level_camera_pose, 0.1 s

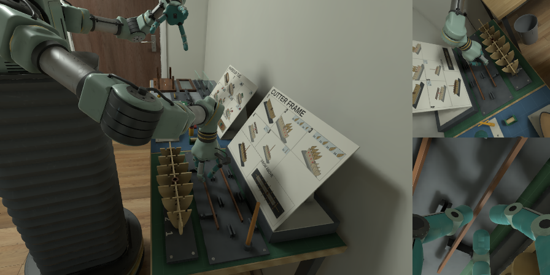R 28 504 598, 1 100 1, -98 1 -20, 20, tips 0 -18 147, 16 9 146, -16 9 146. L -112 94 928, 8 50 -86, -100 3 -8, 142, tips 0 82 147, 71 -41 147, -71 -41 147. Base. Camera 1367, 3 51 86, 100 -7 0
R507626399501600501402501480020t500500500i500500500m500500500 L472524482508550414400503492142t500500500i500500500m500500500 B500500500

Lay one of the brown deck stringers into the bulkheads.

R507627399501600500402501479021m499500501
